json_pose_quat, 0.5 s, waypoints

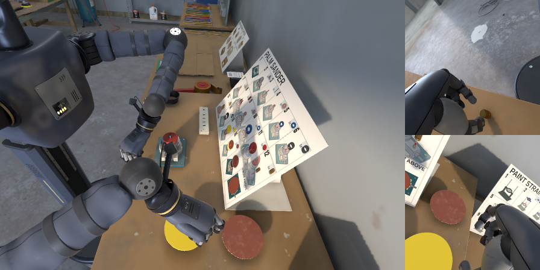R 602 -238 153, 0 0 -100, 100 0 0, 38, tips 15 11 114, 15 84 115, 6 43 74, -10 40 66, -21 39 59. L 317 -12 54, 0 -1 -100, 51 86 -1, 13, tips 15 -26 124, 15 -65 125, 7 -44 74, -10 -40 66, -21 -39 59. Base. Camera 624 -430 656, -10 70 -70, 98 20 6
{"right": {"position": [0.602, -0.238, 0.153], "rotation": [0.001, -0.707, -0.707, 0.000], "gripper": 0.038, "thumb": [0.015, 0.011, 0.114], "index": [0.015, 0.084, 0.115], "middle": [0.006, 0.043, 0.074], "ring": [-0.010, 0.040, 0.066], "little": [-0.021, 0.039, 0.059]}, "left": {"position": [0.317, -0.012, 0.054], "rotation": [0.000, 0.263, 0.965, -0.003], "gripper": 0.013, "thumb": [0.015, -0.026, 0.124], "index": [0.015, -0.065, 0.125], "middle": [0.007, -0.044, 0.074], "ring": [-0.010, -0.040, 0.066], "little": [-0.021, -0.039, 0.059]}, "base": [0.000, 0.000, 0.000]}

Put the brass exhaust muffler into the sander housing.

{"right": {"position": [0.602, -0.239, 0.153], "index": [0.015, 0.083, 0.115], "middle": [0.006, 0.044, 0.073]}, "left": {"position": [0.318, -0.013, 0.036], "rotation": [0.001, 0.262, 0.965, -0.003], "gripper": 0.014, "thumb": [0.015, -0.026, 0.125], "index": [0.015, -0.067, 0.125], "middle": [0.006, -0.044, 0.074], "ring": [-0.010, -0.040, 0.067], "little": [-0.021, -0.039, 0.060]}}
